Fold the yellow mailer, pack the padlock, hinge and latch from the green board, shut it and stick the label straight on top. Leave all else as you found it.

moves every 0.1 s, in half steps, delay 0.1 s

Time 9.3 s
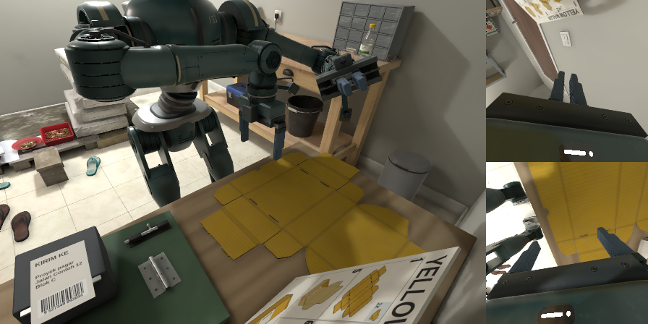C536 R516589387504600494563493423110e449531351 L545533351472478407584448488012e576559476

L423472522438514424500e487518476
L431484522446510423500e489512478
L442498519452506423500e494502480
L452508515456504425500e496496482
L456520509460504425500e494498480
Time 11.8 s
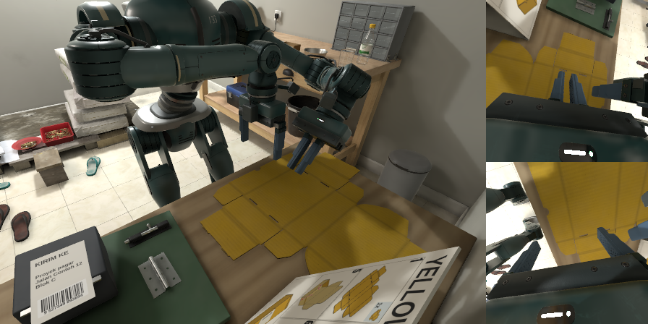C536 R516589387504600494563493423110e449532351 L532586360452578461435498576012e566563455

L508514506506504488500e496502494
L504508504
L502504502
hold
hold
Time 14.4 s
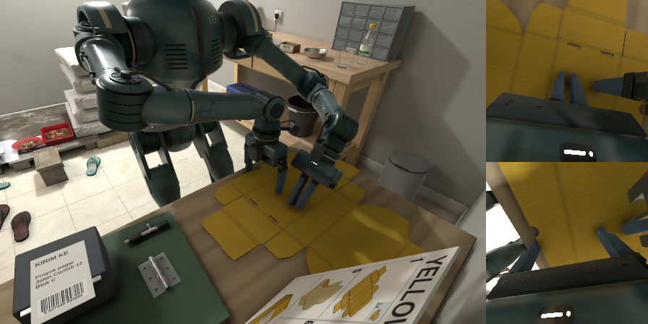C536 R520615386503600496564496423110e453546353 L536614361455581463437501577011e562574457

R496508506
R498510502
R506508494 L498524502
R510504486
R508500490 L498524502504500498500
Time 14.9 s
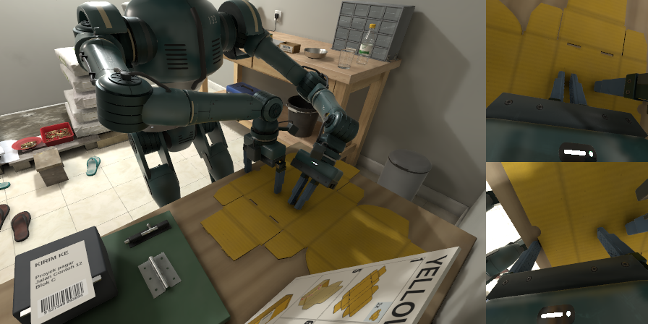C536 R519616387503600496563494423110e453547353 L536614361455581463437501577011e562574457

R506496492
R506490492
R506484492498500498500
R508476490496500496500
R508472490494500494500
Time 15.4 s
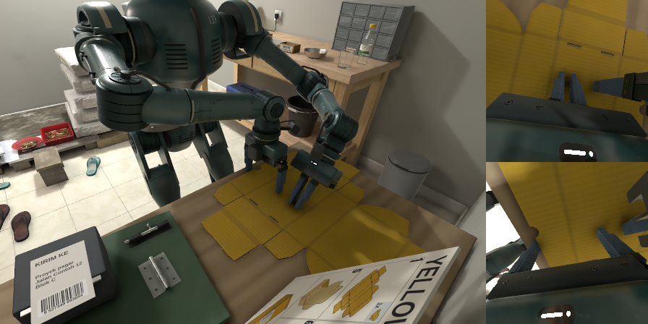C536 R520614386503600496564495423110e453546353 L536614361456581463437501577011e562573457

R500490498498500498500
R494514508502502502500
R492526508
R498524502 L498524504
R504516494
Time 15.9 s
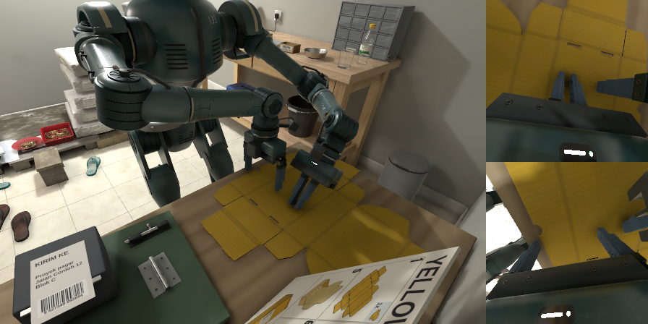C536 R519614387504600495563494423110e453546353 L536614361456581463437501577012e562573457

R510506488
hold
R506498494
R504490496496500496500
R504480496492500492495
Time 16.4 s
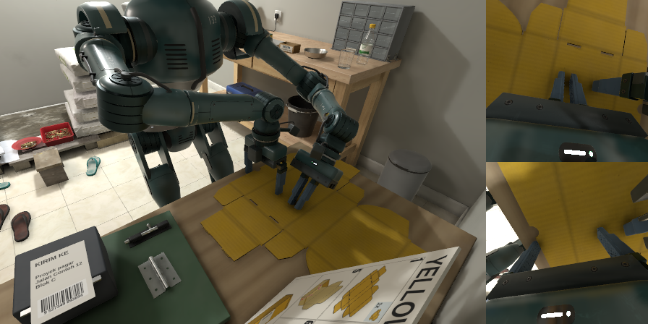C536 R520616386503600496563495423110e453547353 L536614361456581462437501577012e562574457

R504478496490500490500
R502478496490500490493e500474498
R502476498488500490500e500470498
R502474498490500492500e502478500
R502484498494500494500
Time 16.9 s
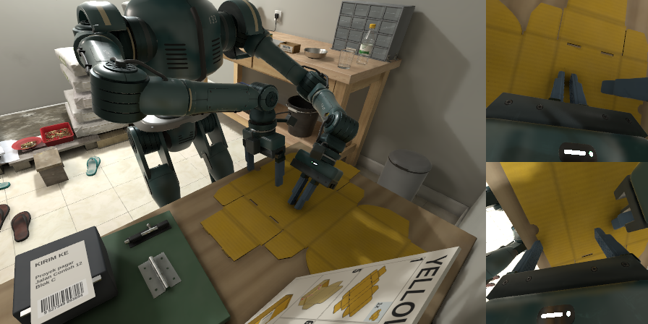C536 R520609386512598485562481424101e453540352 L536614361456581462437501577012e562574457

R502494498498500498500
hold
hold
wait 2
R500504498
R500504496
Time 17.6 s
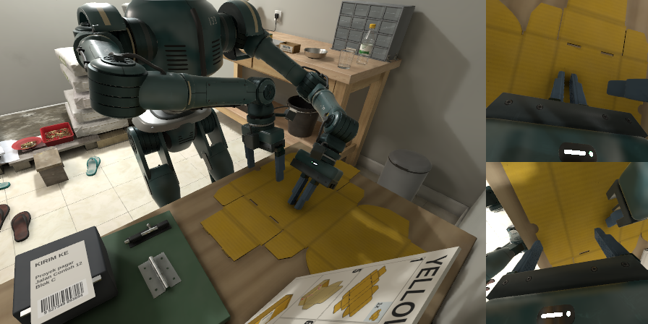C536 R520608386513598484562479424101e452540352 L536614361456581462437501577012e563574457

hold
R502502498
hold
hold
R496508504516500514510
R490518508529500523500
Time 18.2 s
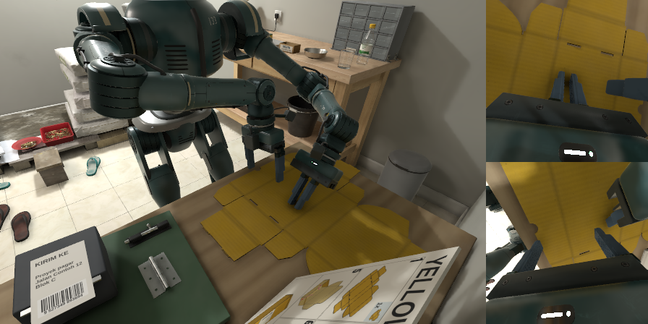C536 R520608386512598485562480424101e452540352 L536614361456581462437501577012e563574457

R492532506522500517500
R498544502
R500538500
R502524498
R502512498
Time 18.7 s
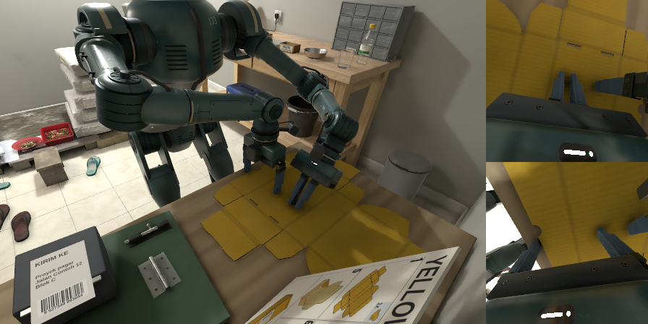C536 R519616387502600498563497423110e453546353 L536614361456581462437501577012e563574457

hold
R502508498500500500500
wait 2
R502504498498500498500
R504500496496500496500
R510500490
R514502484
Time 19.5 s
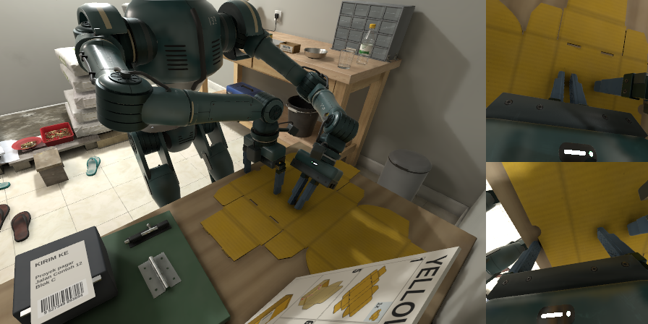C536 R519616387503600497564496423110e453546353 L536614361456581462437501577012e563574457

R510500488
R508498490
R508494490
R506490490
R502494498
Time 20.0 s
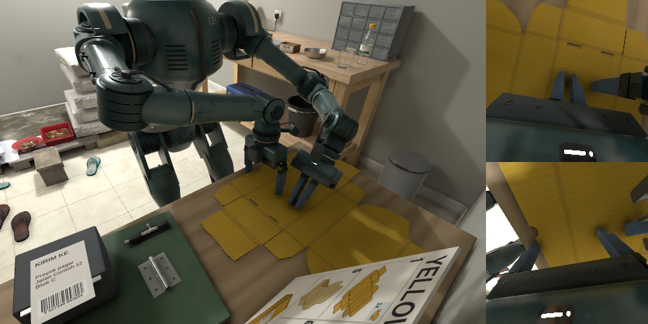C536 R520615386503600497564496423110e453546353 L536614361456581462437501577012e563574457

R496502504
R494506506
R498508502
R506506492
R512504486
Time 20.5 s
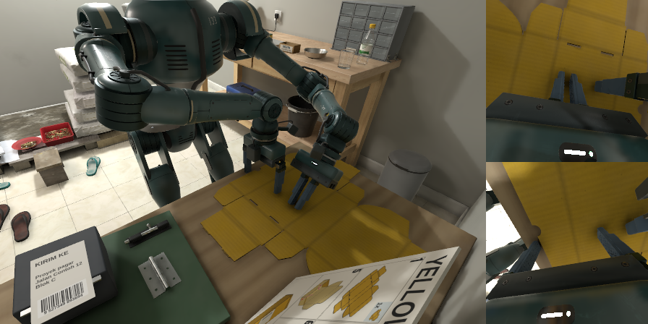C536 R519616387503600496563495423110e453546353 L536614361456581462437501577012e563574457

R510502488
R508498490
R508492490
R508484490
R510474488494502496500
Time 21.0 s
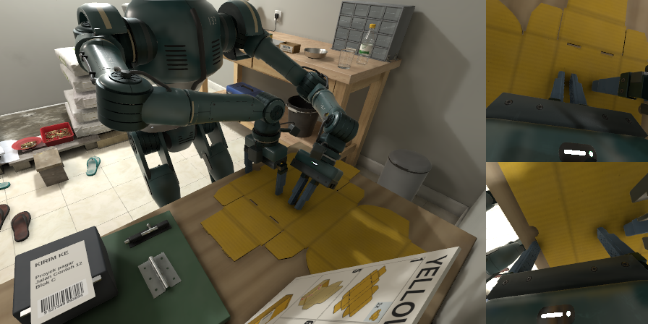C536 R520616386502600497564496423110e453546353 L536614361456581462437501577012e562574457

R510472490492502494500
R502490498496500496500
R494514508502500500500
R492524508
R496524504502500502500
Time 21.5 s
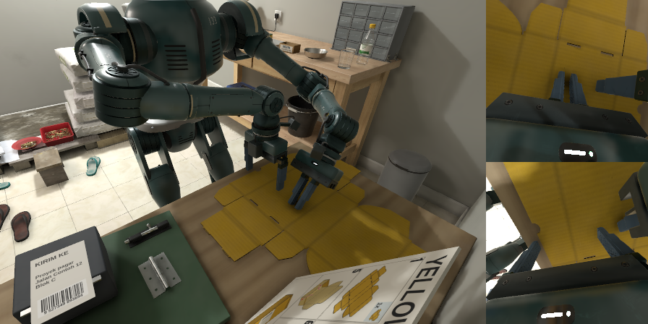C536 R520613386504600495563494423110e453544353 L536614361456581462437501577011e563574457

R504516494
R510508488
R510502490
R506498494498500498500
R504490496494500494500
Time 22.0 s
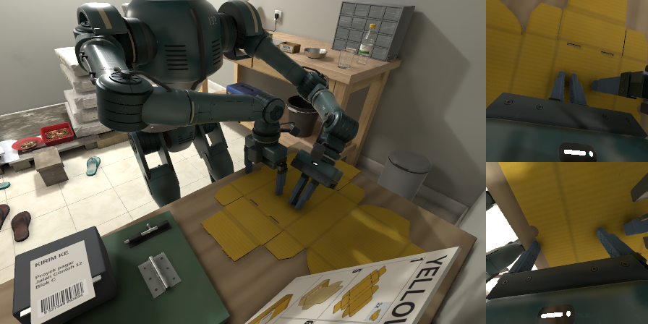C536 R520616386503600496564496423110e453546353 L536614361456581462437501577011e563574457

R504482496492500492495
R504478496490502490500
R506476494488502490494
R506472494488500490500
R508470490488500488500
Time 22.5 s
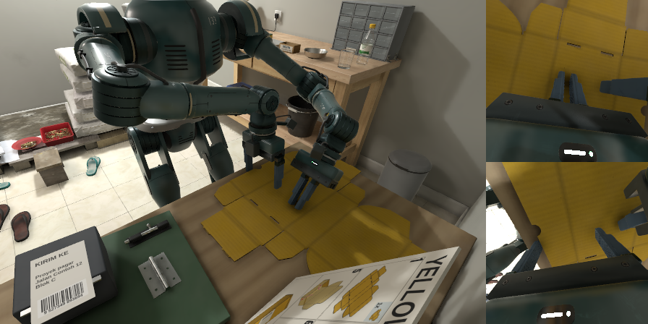C536 R519612387508599490563487424102e453543353 L536614361456581462437502577011e563574457

R502484496
hold
hold
R498508506514500514510
R492516510529502523500
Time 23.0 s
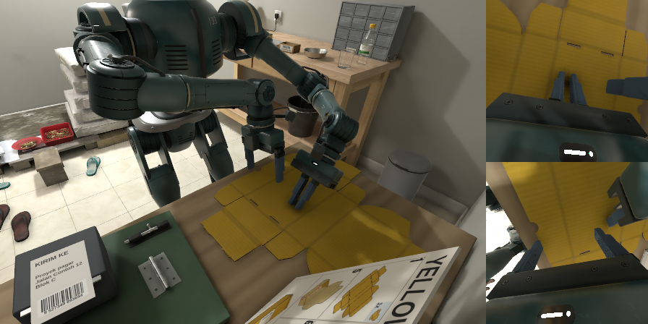C536 R520608385513598484562479425100e452540352 L536614361456581462437501577011e563574457

R494532508522502517500
R498542502508500508500
R500538500
R500524500
R500512500
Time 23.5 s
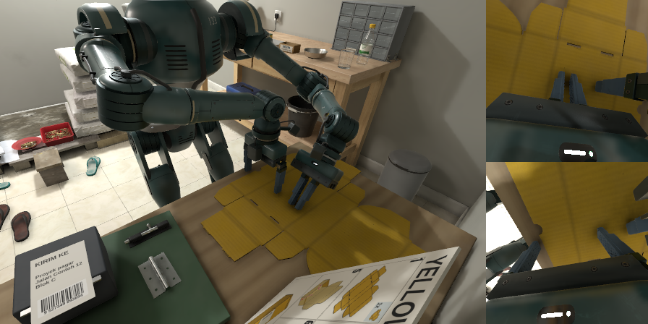C536 R519616387501600498563497423110e453546353 L536614361456581462437501577011e563574457

hold
hold
R502504498498500498500
R506500494496500496500
R512500486
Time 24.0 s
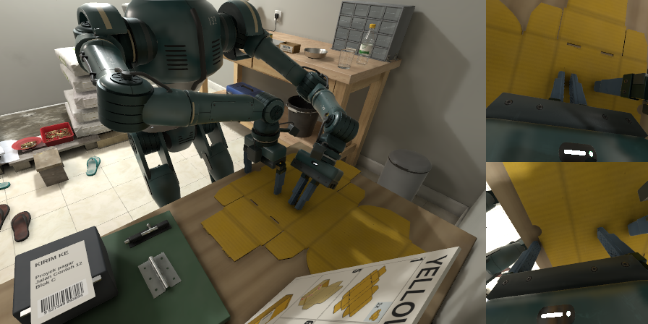C536 R519616387502600497563496423110e453546353 L536614361456581462437501577011e563574457

R515502480
R512500486
R512496486
R510490488
R508486490
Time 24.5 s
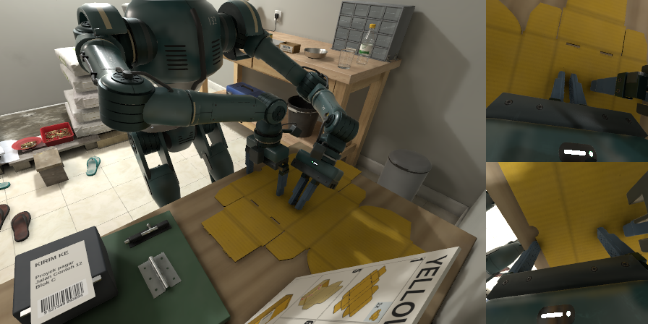C536 R521616385502600497564497423110e454546354 L536614361456581462436502577011e563574457

R500494498
R494502506
R494508508
R498510502
R508508490
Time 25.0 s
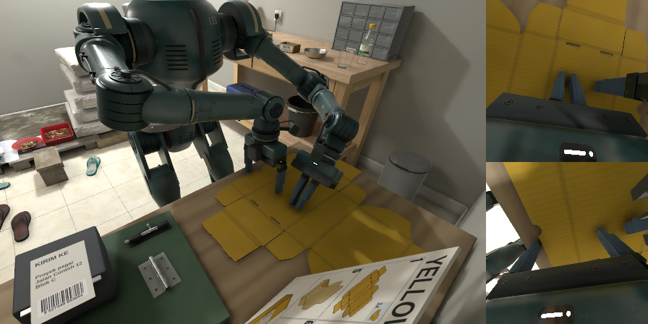C536 R520615386503600496563495423110e453546353 L536614361456581462436502577011e563574457

R514504484
R512502486
R510498490
R508490490
R510484488
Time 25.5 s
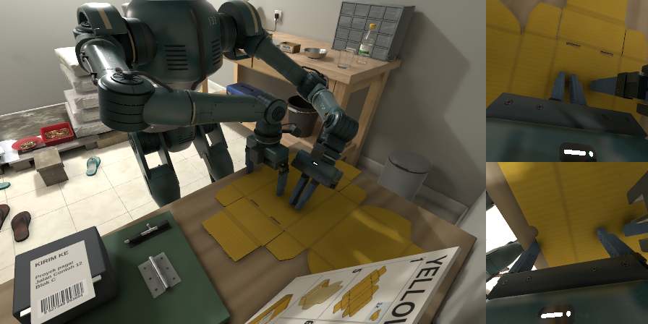C536 R520615385502600497564496423110e454546353 L536614361456581462436502577011e563574457

R510476488494502494500
R510472488
R502488498
R492512508500500500500
R492524510
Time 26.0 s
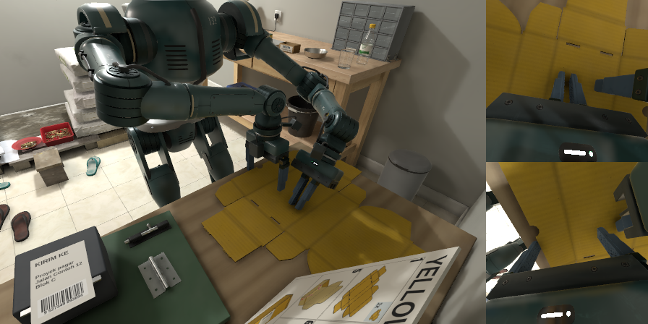C536 R520612385504600494563493423110e453544353 L536614361456581462436502577011e563574457

R496526504502500500500
R504516494
R510506488
R510502490
R506498494
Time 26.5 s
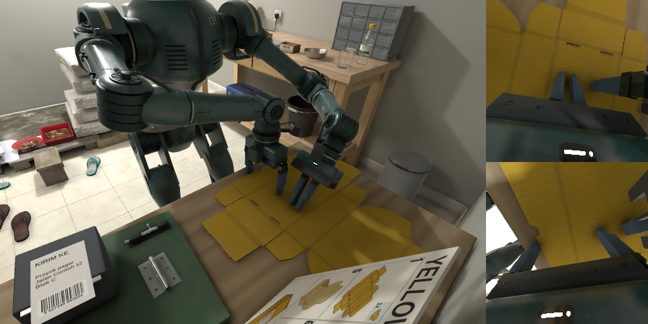C536 R520616385503600496563495423110e453546353 L536614361456581462436502577011e563574457

R504490496496500496500
R502482496492500492495e496478496
R502478498488500490500
R504476494488502490494
R506474494488502490500
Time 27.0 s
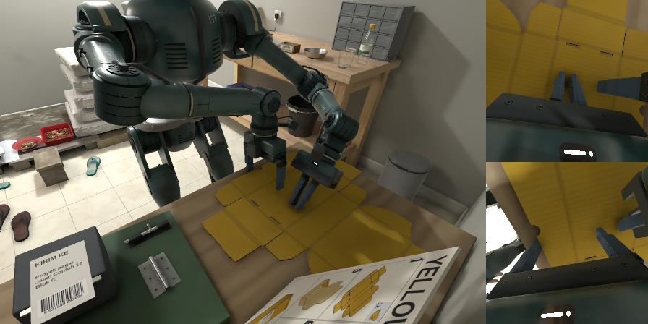C536 R520612386508599490563487424101e453543353 L536614361456581462436502577011e562573457

R504474496490500490500
R502484498
R500494498498500498500
hold
hold
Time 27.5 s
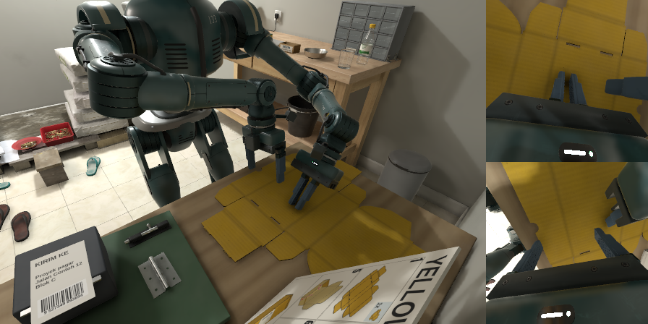C536 R521608385513598484562479424100e452540352 L536614361456581462436502577011e562573457

R496510504516500514510
R492518510529500525500
R494532508522500519500
R498542502
R500538500
